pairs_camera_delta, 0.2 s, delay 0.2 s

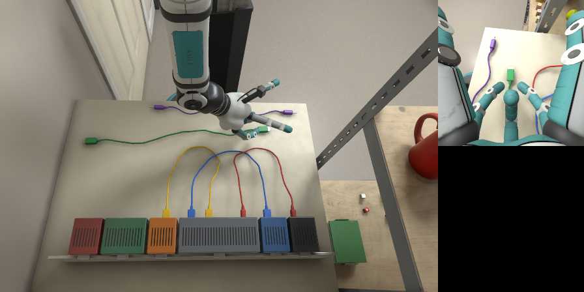R 104 -65 816, 65 23 72, -52 83 20, 95, tips 0 -125 123, 112 -36 129, 12 17 147, 13 -17 93, -20 -7 147. Base. Camera 756, 6 -43 -90

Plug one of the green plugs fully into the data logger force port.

position x=+20 y=+9 z=+32 rotation rx=+0.1 ry=+0.7 rz=+1.7 grip=+1 thumb thumb_x=+0 thumb_y=+0 thumb_z=-1 index index_x=+0 index_y=+0 index_z=+0 middle middle_x=+1 middle_y=+0 middle_z=+0 ring ring_x=+0 ring_y=+0 ring_z=+0 little little_x=+0 little_y=+0 little_z=+0 | base forward=+0 left=+0 turn_left=+0.0
